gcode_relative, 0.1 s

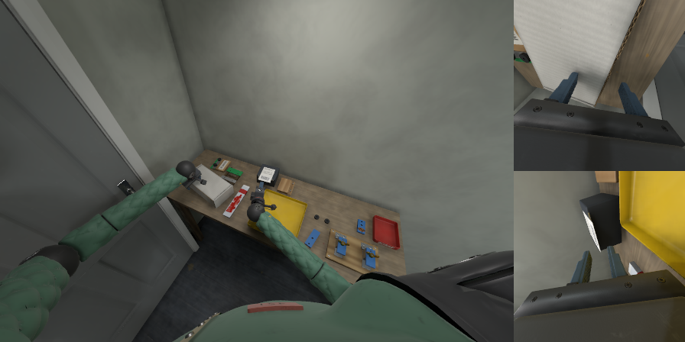R 733 -181 87, 90 -35 -26, -22 14 -96, 30. L 851 199 84, 39 7 -92, -62 76 -20, 75. Base. Head -13 46. Camera 140 -16 865, 67 -16 -72, -22 -97 0

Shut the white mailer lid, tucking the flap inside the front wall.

T1 G91 G1 X7.9 Y-5.9 Z-1.7
T2 G91 G1 X-1.5 Y2.1 Z12.8
